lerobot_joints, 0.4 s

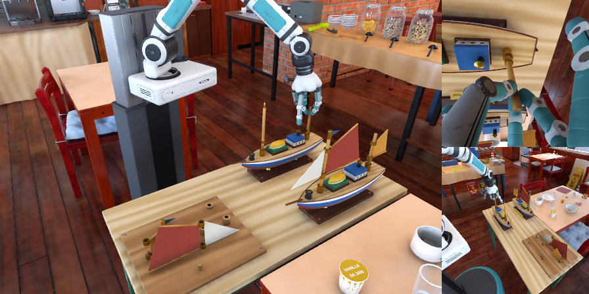R joints -26 31 100 1 36 -1, 605 266 195, 21 11 -97, 88 42 23, 6, tips 0 -10 146, 89 -29 145, 6 8 147, -7 10 146, -90 -29 145. Torso joints 697. Base. Camera 1147 -763 713, -60 61 -51, 72 70 -2
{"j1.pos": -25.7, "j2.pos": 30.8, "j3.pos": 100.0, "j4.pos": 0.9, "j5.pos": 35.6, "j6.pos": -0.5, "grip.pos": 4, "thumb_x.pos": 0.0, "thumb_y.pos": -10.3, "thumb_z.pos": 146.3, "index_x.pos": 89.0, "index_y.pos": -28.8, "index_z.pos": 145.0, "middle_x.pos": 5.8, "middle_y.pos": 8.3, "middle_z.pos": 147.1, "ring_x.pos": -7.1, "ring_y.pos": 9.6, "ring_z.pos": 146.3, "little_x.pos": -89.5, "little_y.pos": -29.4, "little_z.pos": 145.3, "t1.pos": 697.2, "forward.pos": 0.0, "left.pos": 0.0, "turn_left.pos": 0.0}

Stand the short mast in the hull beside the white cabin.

{"j1.pos": -25.7, "j2.pos": 30.9, "j3.pos": 100.0, "j4.pos": 0.9, "j5.pos": 35.6, "j6.pos": -0.5, "grip.pos": 5, "thumb_x.pos": 0.0, "thumb_y.pos": -11.9, "thumb_z.pos": 145.6, "index_x.pos": 88.6, "index_y.pos": -28.6, "index_z.pos": 145.1, "middle_x.pos": 7.5, "middle_y.pos": 9.4, "middle_z.pos": 146.4, "ring_x.pos": -7.7, "ring_y.pos": 10.3, "ring_z.pos": 145.8, "little_x.pos": -89.4, "little_y.pos": -29.5, "little_z.pos": 145.4, "t1.pos": 697.1, "forward.pos": 0.0, "left.pos": 0.0, "turn_left.pos": 0.0}
